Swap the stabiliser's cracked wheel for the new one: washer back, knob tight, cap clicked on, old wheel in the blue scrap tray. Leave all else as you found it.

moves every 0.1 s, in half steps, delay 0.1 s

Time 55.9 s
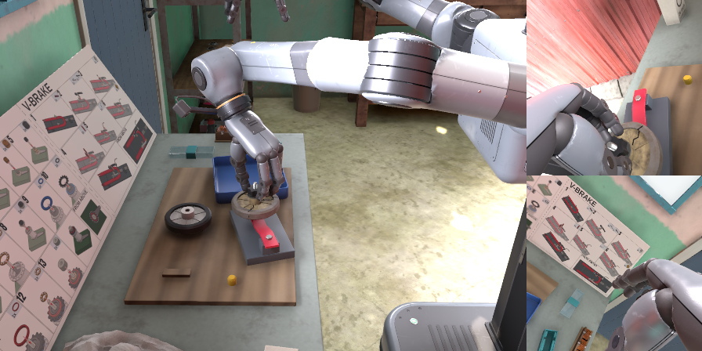C529 R496556535500600500400500503096t517487622i529606623m506607625r482607621e573553592 L495614450500600500424500565024t517475624i525435625m506435625r487460567e545549416

L500500498500440500500i500505500m500501500e498506504
L500500500500416500500i500505500
L500500502500402500500t500498500i500501500m500501500e505504480
L500500502500394500500t500493499i500502499m500505499r500500499
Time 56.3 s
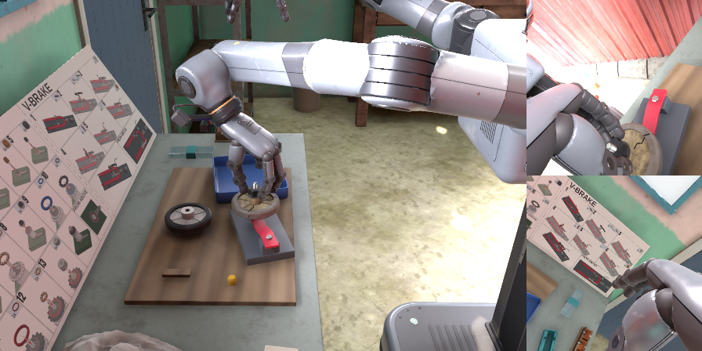C529 R497556535500600500400500503096t517487622i529606623m506607625r482607621e573553592 L495614450500600500402500520023t517476624i525439625m506436625r487460567e545551415

L500500502500392502500t501488497i500504498m500507497r500500497e517490445
L500500500502392502500t501486497i499507498m500508497
L498500500502392500500t501488497m500508497r500500497e537498410
L498500500502392500500r500500497
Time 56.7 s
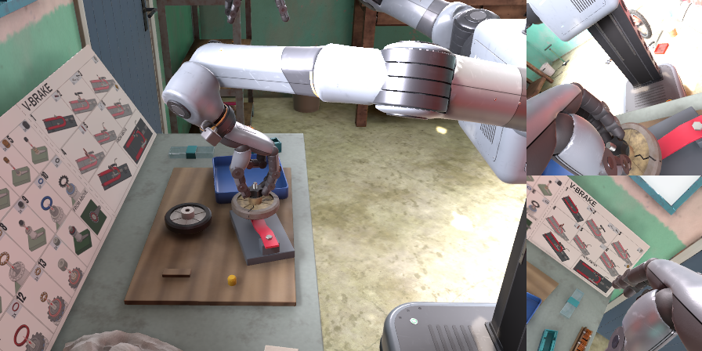C529 R497556535500600500400500503096t517487622i529606623m506607625r482607621e573553592 L495614450500600499412500452019t517473623i525438625m506436625r487460564e548549405

L498500500500392502500r500500497
L498500500500392502500r500500497
L496500500502394502500r500500497
L496500500502398502500e565456454
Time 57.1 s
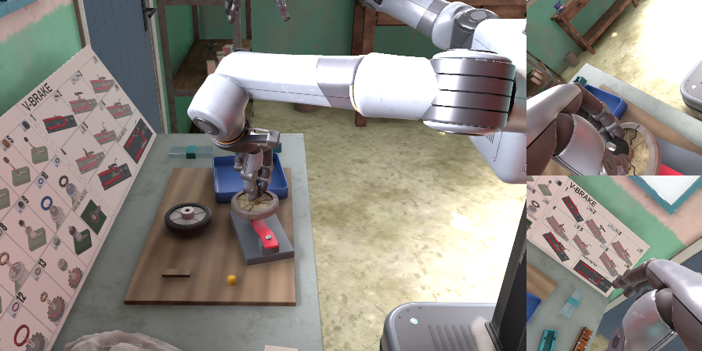C529 R497556535500600500400500503096t517487622i529606623m506607625r482607621e573553592 L495614451501600499484499401019t517473623i525438625m506436625r487460560e563544383

L496500498500404502500m500508497r500499497
L498500498500416502500
L498500498500430504500e534442508
L498500498500438502500r500499499
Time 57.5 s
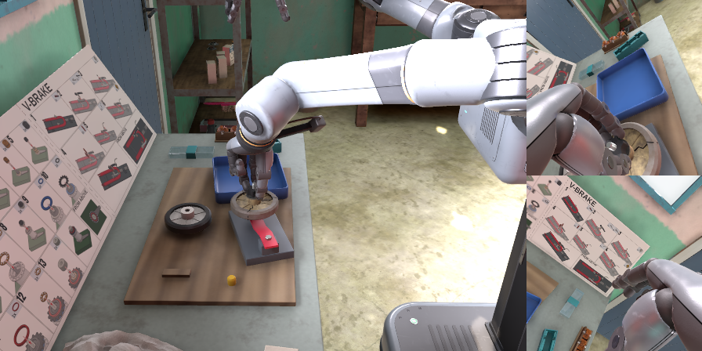C529 R497556535500600500400500503096t517487622i529606623m506607625r482607621e573553592 L495614451501600500543499410019t517473623i525438625m506437625r487459557e571536380

L498500498500444502500e519420551
L500498498500450502500e515422561
L500498498498456502500e510452541
L502500498498458500500e504494502
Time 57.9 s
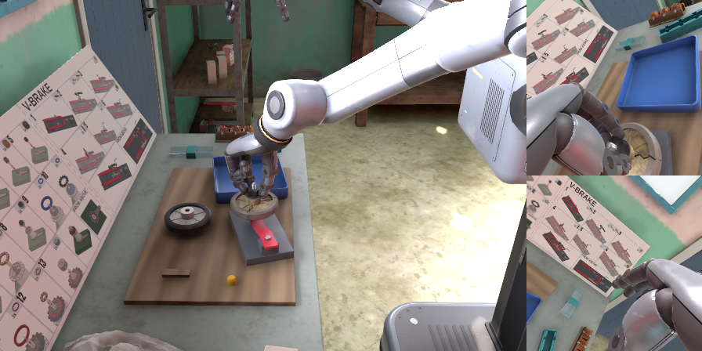C529 R497556535500600500400500503096t517487622i529606623m506607625r482607621e573553592 L494614451500600500577500436019t517473623i525438625m506437625r487458557e575521389

L502500498500458500500e501524474
L500500498500454500500e496536466
L500500498500432500500e484546471
L500500498500406502500e465550486
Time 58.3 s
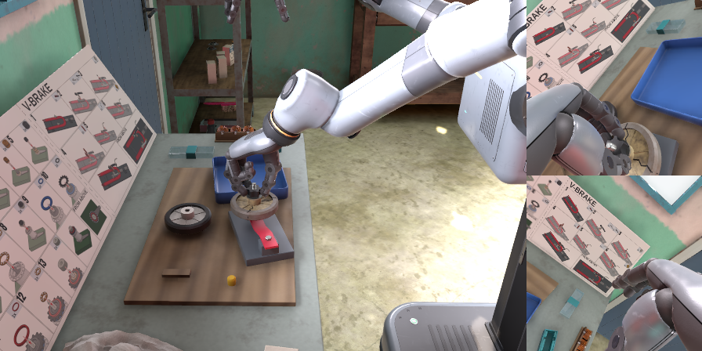C529 R496556535500600500400500503096t517487622i529606623m506607625r482607621e573553592 L494614451501600500595499469019t517473623i525438625m506437625r487458557e574526385

L500498498500394502500e453532519
L500498498500392500500
L500498498498392500500
L502498498498392500500e449488589
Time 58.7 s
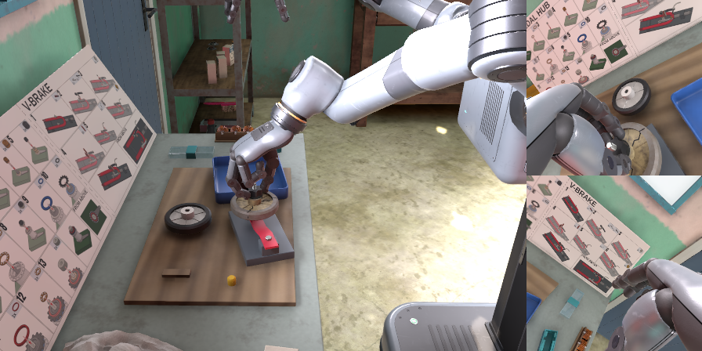C529 R496556535500600500400500503096t517487622i529606623m506607625r482607621e573553592 L494614451500600501589500546019t517473623i525439625m506437625r487458557e563529395

L502498498498394500500
L502498498498394500500e459506584
L504498500500394500500e465510582
L504498500500394500500
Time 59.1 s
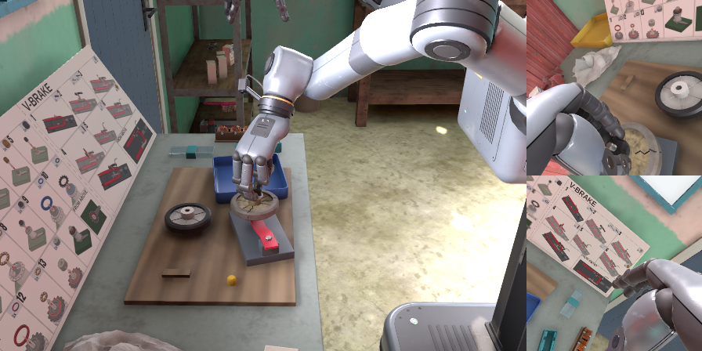C529 R496556535500600500400500503096t517487622i529606623m506607625r482607621e573553592 L494614450500600500529500596019t517473623i525439625m506437625r487458557e554529413

L504500500500394500500e472524567
L504500500500402498500e480516565
L502498502500438500500
L502498504500478500500
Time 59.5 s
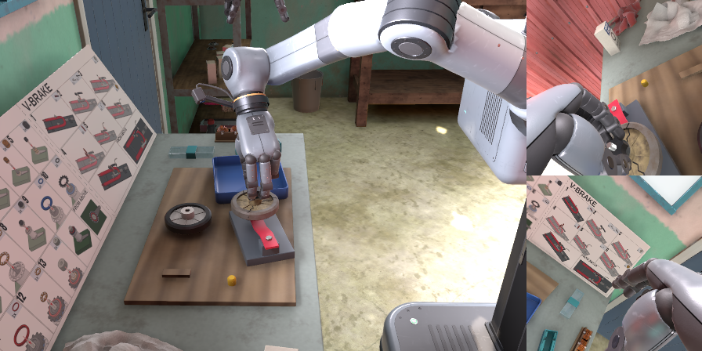C529 R496556535500600500400500503096t517487622i529606623m506607625r482607621e573553592 L494614450500600500457500590019t517473623i525438625m506437625r487458557e550533425

hold
hold
L502498502500500500500
Lt499489497i499507497r500499500
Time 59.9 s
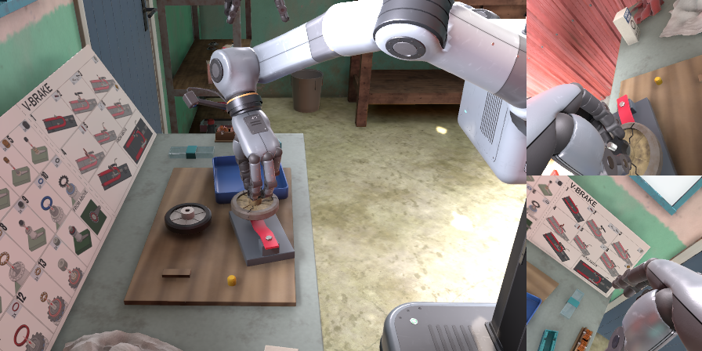C529 R496556535500600500400500503096t517487622i529606623m506607625r482607621e573553592 L494614450500600499453501588019t518473623i525438625m506437625r487458557e550534425

hold
hold
L500498502502512500500t499491498i500506498m500506497
L500498504502518500500t500496499i500503499m500503499
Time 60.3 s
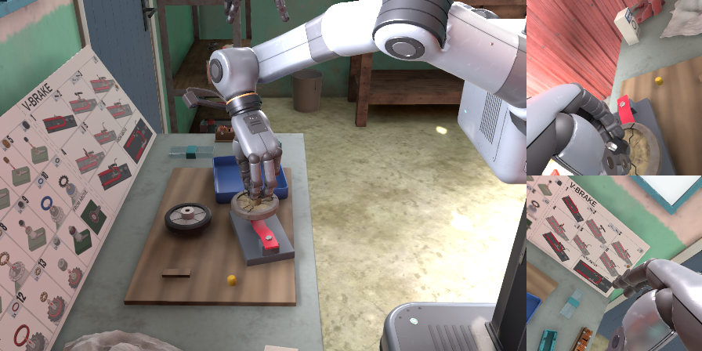C529 R496556535500600500400500503096t517487622i529606623m506607625r482607621e573553592 L494614450501600499455501589019t517473623i525438624m506437625r486457557e550533425

L500498504502516500500t500501500i500499500m500499500
L500498504502514500500
L498498502502538500500t500502500i500499500m500499500
R500500500 L498500500502568502500t500503500i500499500m500499500
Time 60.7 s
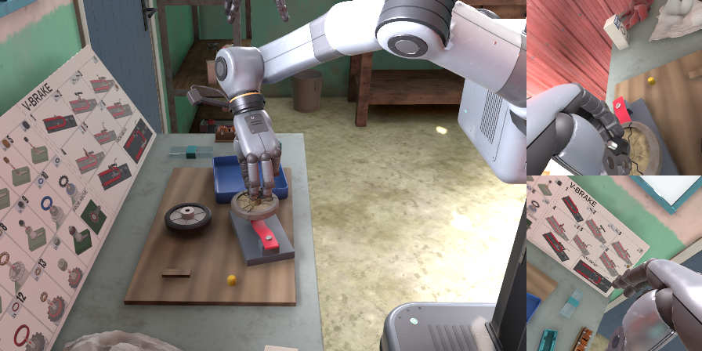C529 R496556535500600500400500503096t517487622i529606623m506607625r482607621e573553592 L494614450501600500470501595023t518474623i525435625m506434626r486457557e551532423

L500498500502590502500t500505500i500496500m500496499e528464458
L500500500500602500500t499505500i501492500m500492499r500502504
L500500500500606500500t499502500r500501505
L502500500500606500500i500496500m500497500r500501505e540480422
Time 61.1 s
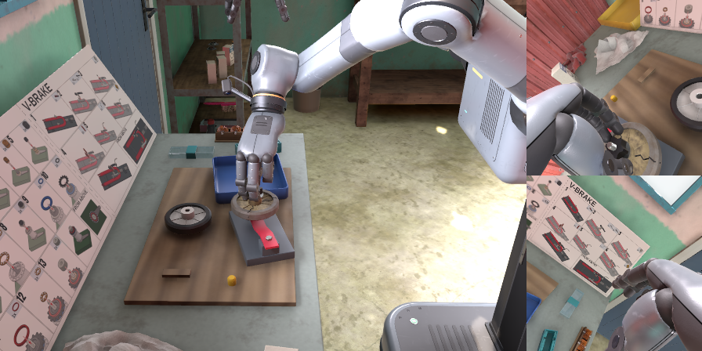C529 R496556535500600500400500503096t517487622i529606623m506607625r482607621e573553592 L494614451500600500541500591034t517479623i526428625m506427625r487458560e557525412

L502500500500608500500r500501506
L504500500502608500500i500501500
L504500500502606500500r500501504e546530394
L502502500502606500500e546548396
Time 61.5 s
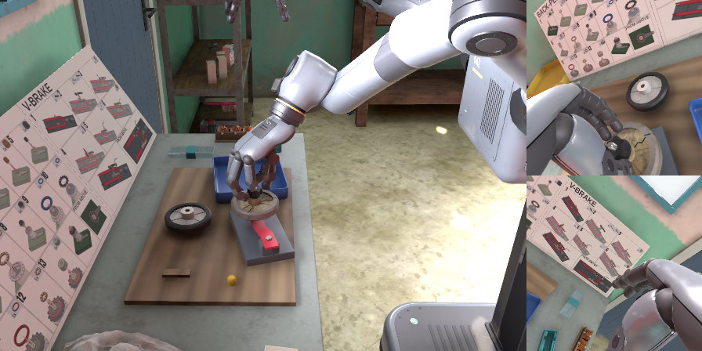C529 R496556535500600500400500503096t517487622i529606623m506607625r482607621e573553592 L494614451500600499590500543034t517478623i526428625m506428625r487459565e564525397

L500502498502608500500
L500500496502604500500
L500500496500590500500
R502500502 L500500498500572500500
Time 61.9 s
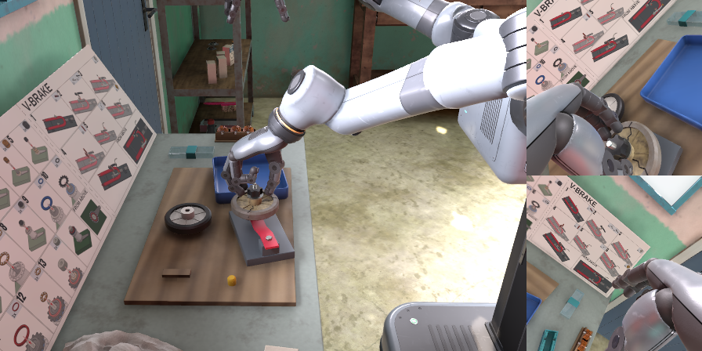C529 R496556535500600500400500503096t517487622i529606623m506607625r482607621e573553592 L495614451500600499592500461034t517478623i526428625m506428625r487460566e575533379

L498500498502564500500
L498498498502562500500e495522490
L498498498500564500500e487546481
L500502498500564500500e481558483
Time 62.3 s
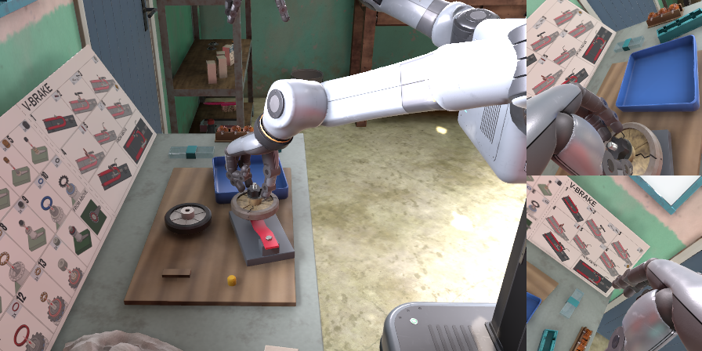C529 R497556535500600500400500503096t517487622i529606623m506607625r482607621e573552592 L495614451500600500564500423034t517478623i526428625m506428625r487460566e574538376

L500502500500572498500e470568490
L502500500498586498500e458572504
L502500498500598500500
L500500500502606500500
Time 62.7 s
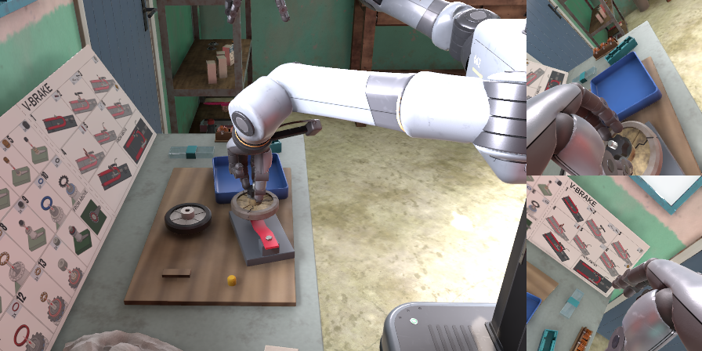C529 R497556535500600500400500503096t517487622i529606623m506607625r482607621e573553592 L495614450500600500507500400034t517478623i526428625m506428625r487460566e566552377

L500500500500608498500
L500500500498608498500e432528578
L500500502498608500500
L500500502498608500500e445512593
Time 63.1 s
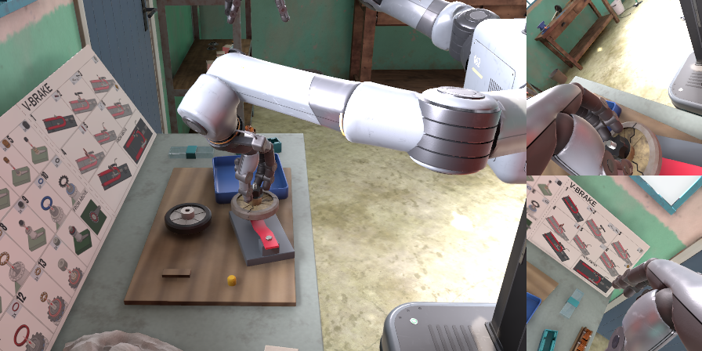C529 R496556535500600500400500503096t517487622i529606623m506607625r482607621e573553592 L495614450500600501441501419034t517478623i526428625m506428625r487460566e555558388

L500502500498608500500e455502594
L498498500496608502500
L498498500496608502500e478480577
R500498498 L500498500496608502500e486454569
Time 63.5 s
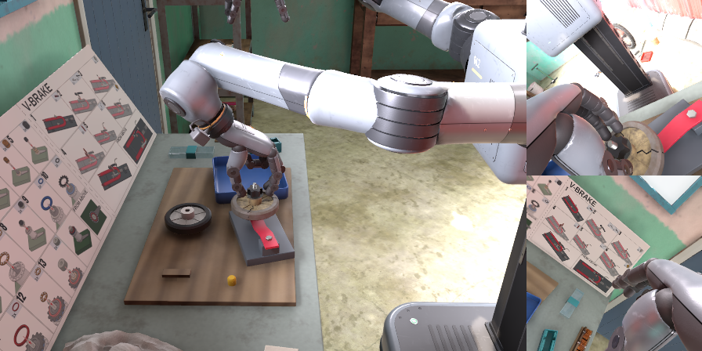C529 R496556535500600500400500503096t517487622i529606623m506607625r482607621e573553592 L495614451501600502400501496034t517478623i526428625m506428625r487460566e544558409

L498496498496608502500e499444554
L498496498496608502500e504456530
L498496500496596502500
L498498500498556502500
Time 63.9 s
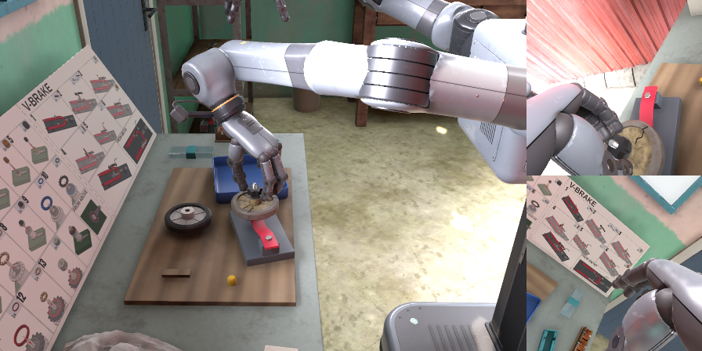C529 R496556535500600500400500503096t517487622i529606623m506607625r482607621e573553592 L495614451501600500426500567034t517478623i526428625m506428625r487460566e545550416

L498498498
hold
L500500500
Lt500497501i500505500m500504500
R502500502 L500500500500490500500t500496501i499506500m500505500
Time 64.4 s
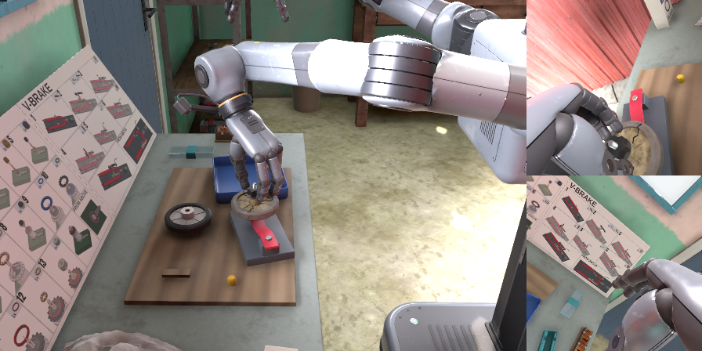C529 R496556535500600500400500503096t517487622i529606623m506607625r482607621e573553592 L494614450500600500431500572034t517478623i526428625m506428625r487460566e545550416

L500500498500486500500t500496500i499506500m500505500
L500500498500490500500t500494500i499506500m500505500
Lt500494500i499506500m500505500
L500498498500494500500t500500499i500501500m500505500
